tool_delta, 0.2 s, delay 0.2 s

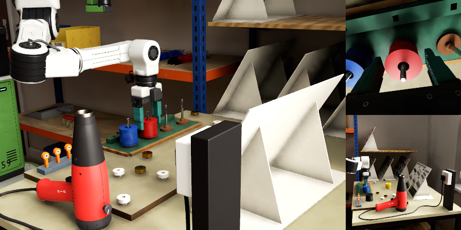R -90 407 1319, 0 100 0, 61 0 79, 72. Base. Camera 484, -1 28 96, 100 3 0

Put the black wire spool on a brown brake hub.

R499487447500500500500 B500500500
